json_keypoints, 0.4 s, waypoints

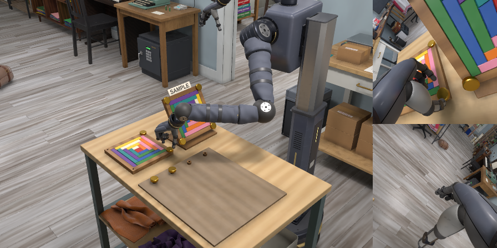R 437 54 391, 0 0 -100, 100 0 0, 96, tips 15 -12 123, 21 106 124, 4 106 125, -13 107 122, -28 104 102. L 236 604 52, 0 0 -100, -100 -2 0, 28, tips 15 -17 124, 16 -77 125, 6 -44 69, -9 -40 62, -21 -39 56. Base. Camera -774 1639 992, 57 -65 -51, -76 -65 -2
{"right": {"points": [437.1, 53.6, 511.1, 379.1, 53.6, 391.1, 495.1, 53.6, 391.2], "thumb": [14.9, -12.0, 123.1], "index": [21.1, 105.6, 124.2], "middle": [3.9, 106.3, 125.3], "ring": [-12.6, 106.7, 121.6], "little": [-28.2, 104.3, 102.2]}, "left": {"points": [235.5, 604.1, 172.2, 211.5, 603.7, 52.2, 259.5, 604.5, 52.2], "thumb": [15.0, -17.2, 124.1], "index": [15.6, -76.5, 124.8], "middle": [6.0, -44.0, 69.4], "ring": [-9.5, -40.5, 62.0], "little": [-21.4, -39.4, 56.3]}, "base": [0.0, 0.0, 0.000]}

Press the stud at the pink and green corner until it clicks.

{"right": {"points": [437.8, 54.0, 510.9, 379.8, 54.0, 390.9, 495.8, 54.0, 390.9]}, "left": {"points": [258.1, 604.8, 162.8, 233.7, 604.1, 42.8, 282.4, 605.3, 42.8], "thumb": [15.2, -16.9, 124.1], "index": [15.6, -76.7, 124.7], "middle": [6.0, -43.7, 74.4], "ring": [-9.5, -40.1, 65.8], "little": [-21.5, -39.6, 59.1]}, "base": [0.0, 0.1, 0.000]}
